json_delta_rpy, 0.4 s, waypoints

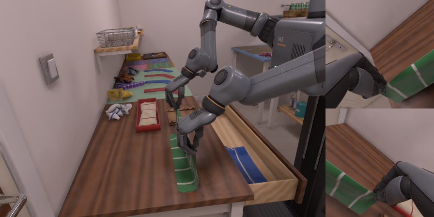R 560 -58 956, 0 0 -100, 100 3 0, 0, tips 16 40 124, 24 51 125, 6 52 125, -13 48 121. L 549 258 956, -1 0 -100, -100 -3 1, 0, tips 15 -39 124, 24 -51 125, 6 -51 125, -13 -48 121. Base. Camera 632 783 1325, -1 -91 -41, -100 5 -8

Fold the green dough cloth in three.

{"right": {"position": {"x": -27.4, "y": -0.1, "z": -25.9}, "rotation": {"roll": 0.0, "pitch": 1.0, "yaw": 0.0}, "thumb": {"thumb_x": 4.9, "thumb_y": 29.6, "thumb_z": -12.8}, "index": {"index_x": -1.9, "index_y": -18.4, "index_z": -7.8}, "middle": {"middle_x": 0.0, "middle_y": -9.4, "middle_z": -4.5}, "ring": {"ring_x": 0.0, "ring_y": 0.3, "ring_z": 0.4}}, "left": {"position": {"x": -26.9, "y": -0.9, "z": -24.4}, "rotation": {"roll": 0.0, "pitch": 0.4, "yaw": 0.0}, "thumb": {"thumb_x": 5.3, "thumb_y": -29.9, "thumb_z": -12.8}, "index": {"index_x": -1.0, "index_y": 18.3, "index_z": -8.1}, "middle": {"middle_x": 0.0, "middle_y": 7.7, "middle_z": -3.9}, "ring": {"ring_x": 0.0, "ring_y": -0.3, "ring_z": 0.4}}}
